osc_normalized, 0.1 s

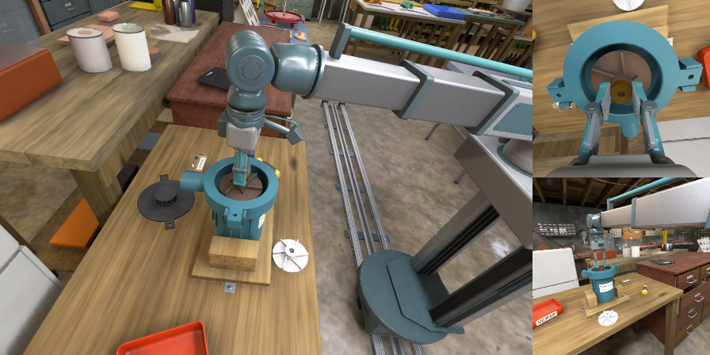R 805 162 236, 0 0 -100, 14 99 0, 28. Base. Camera 777 561 607, -4 -73 -69, -99 -5 11

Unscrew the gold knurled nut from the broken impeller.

[0.000, 0.000, 0.000, 0.000, 0.000, 0.360, 1.00, 0.000, 0.000, 0.000]
